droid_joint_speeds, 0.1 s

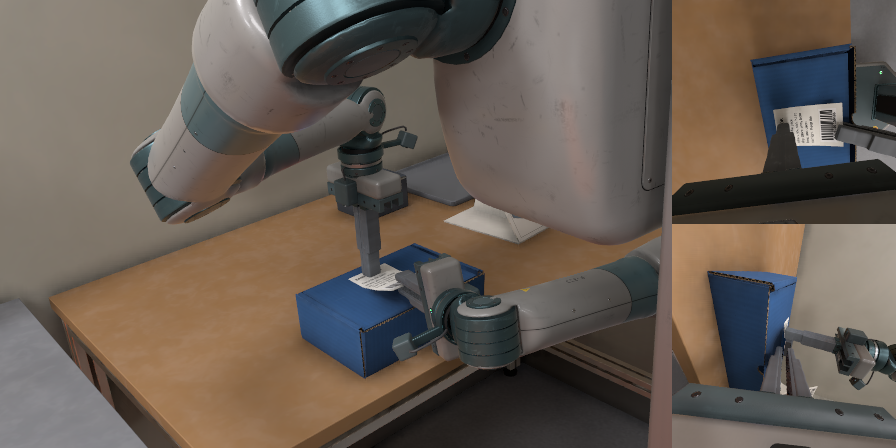R joints 12 18 -80 108 -64 -95 -4, 473 -79 882, 95 -25 -20, 21 2 98, 8. L joints 59 4 -82 79 58 -90 -12, 570 -80 872, 1 0 -100, -100 -7 -1, 0. Torso joints 848. Base. Camera -343 500 1402, 80 -46 -38, -53 -84 -10

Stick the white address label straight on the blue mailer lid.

[-0.15, -0.04, -0.12, 0.13, -0.21, -0.16, -0.09, 0.93, 0.00, 0.00, 0.00, 0.00, 0.00, 0.01, 0.00, 1.00, 0.003, 0.000, 0.000, 0.00]
